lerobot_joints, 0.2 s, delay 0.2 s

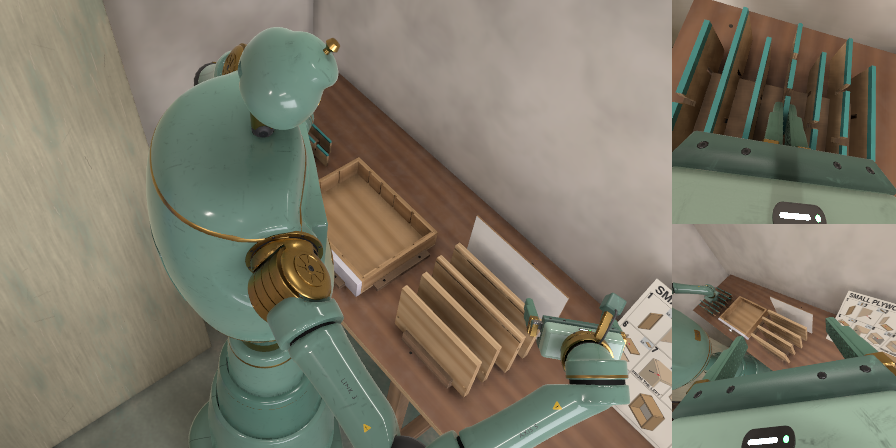R joints 54 69 -27 92 -88 99 -78, 458 -334 570, 28 79 -55, 94 -34 -1, 110. L joints -27 46 -5 77 35 -85 -24, 88 636 46, -31 59 -75, 88 47 0, 5. Torso joints 529. Base. Camera -49 -840 1566, 14 59 -80, 98 -18 4
{"right_j1.pos": 54.0, "right_j2.pos": 68.8, "right_j3.pos": -26.6, "right_j4.pos": 92.3, "right_j5.pos": -87.8, "right_j6.pos": 98.5, "right_j7.pos": -78.5, "right_grip.pos": 100, "left_j1.pos": -26.6, "left_j2.pos": 45.8, "left_j3.pos": -5.2, "left_j4.pos": 76.6, "left_j5.pos": 34.6, "left_j6.pos": -85.3, "left_j7.pos": -24.2, "left_grip.pos": 5, "t1.pos": 528.8, "forward.pos": 0.0, "left.pos": 0.0, "turn_left.pos": 0.0}

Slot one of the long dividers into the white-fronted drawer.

{"right_j1.pos": 53.9, "right_j2.pos": 68.9, "right_j3.pos": -26.6, "right_j4.pos": 92.3, "right_j5.pos": -87.8, "right_j6.pos": 98.5, "right_j7.pos": -78.5, "right_grip.pos": 100, "left_j1.pos": -31.4, "left_j2.pos": 47.9, "left_j3.pos": -1.3, "left_j4.pos": 83.6, "left_j5.pos": 38.3, "left_j6.pos": -89.9, "left_j7.pos": -22.4, "left_grip.pos": 0, "t1.pos": 528.8, "forward.pos": -0.1, "left.pos": 0.0, "turn_left.pos": 0.0}
